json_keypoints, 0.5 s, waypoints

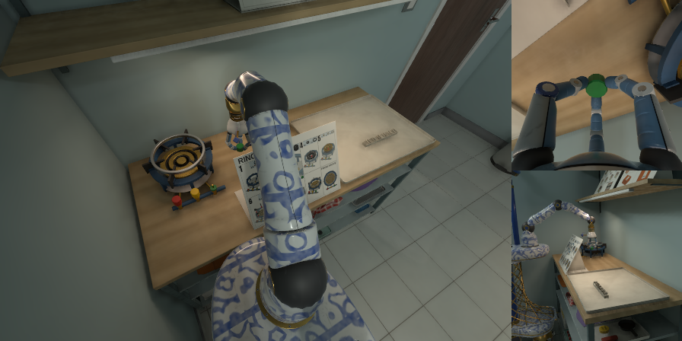R 616 -120 938, -1 0 -100, 85 52 -1, 27, tips 0 -23 146, 19 11 146, -18 9 146. Base. Camera 7 117 1601, 55 -28 -79, -46 -89 0
{"arm": {"points": [617.5, -120.5, 1057.8, 596.4, -132.3, 937.9, 636.6, -107.8, 937.6], "thumb": [0.0, -22.6, 145.7], "index": [19.2, 11.0, 145.8], "middle": [-17.6, 9.5, 146.2]}, "base": [0.0, 0.0, 0.000]}

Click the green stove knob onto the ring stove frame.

{"arm": {"points": [629.9, -52.6, 1076.6, 615.4, -60.3, 956.7, 642.4, -43.9, 956.5], "thumb": [0.0, -8.4, 139.5], "index": [1.6, -0.3, 136.2], "middle": [-0.2, -1.1, 137.0]}, "base": [0.0, -0.2, 0.000]}
